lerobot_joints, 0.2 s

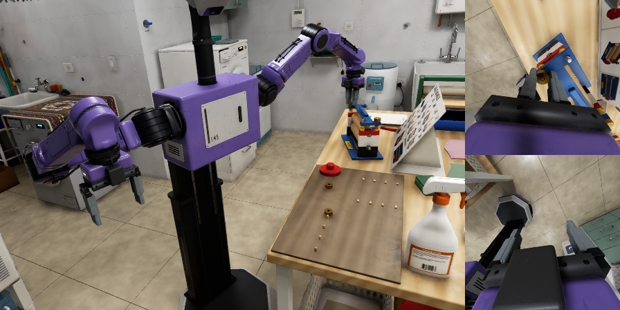R joints 114 118 96 132 -5 -163 90, 258 -460 270, 0 0 -100, 0 -100 0, 94. L joints 156 45 -78 70 38 -74 -168, 164 784 190, 0 1 -100, 99 -17 0, 26. Torso joints 802. Base. Camera 908 -674 661, -68 60 -42, 69 72 -9
{"right_j1.pos": 114.0, "right_j2.pos": 117.7, "right_j3.pos": 96.4, "right_j4.pos": 132.3, "right_j5.pos": -5.1, "right_j6.pos": -163.5, "right_j7.pos": 90.5, "right_grip.pos": 100, "left_j1.pos": 156.1, "left_j2.pos": 45.0, "left_j3.pos": -78.1, "left_j4.pos": 69.8, "left_j5.pos": 37.8, "left_j6.pos": -74.2, "left_j7.pos": -168.3, "left_grip.pos": 27, "t1.pos": 802.3, "forward.pos": 0.0, "left.pos": 0.0, "turn_left.pos": 0.0}

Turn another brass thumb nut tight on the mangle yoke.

{"right_j1.pos": 114.0, "right_j2.pos": 117.7, "right_j3.pos": 96.5, "right_j4.pos": 132.3, "right_j5.pos": -5.1, "right_j6.pos": -163.5, "right_j7.pos": 90.5, "right_grip.pos": 100, "left_j1.pos": 156.0, "left_j2.pos": 45.5, "left_j3.pos": -77.9, "left_j4.pos": 69.0, "left_j5.pos": 37.9, "left_j6.pos": -75.1, "left_j7.pos": -167.7, "left_grip.pos": 43, "t1.pos": 802.3, "forward.pos": 0.0, "left.pos": 0.0, "turn_left.pos": 0.0}
